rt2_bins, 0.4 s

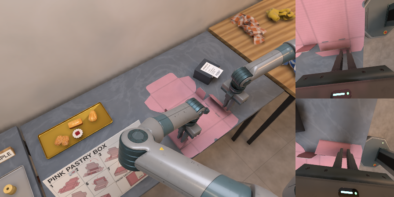R 524 -167 58, 0 -4 -100, -100 -1 0, 15. L 520 154 59, 0 11 -99, -100 -1 0, 15. Base. Camera 244 514 1057, 47 -30 -83, -56 -83 -2

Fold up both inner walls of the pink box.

0 128 130 112 128 128 128 224 129 127 112 127 128 128 225 128 128 128
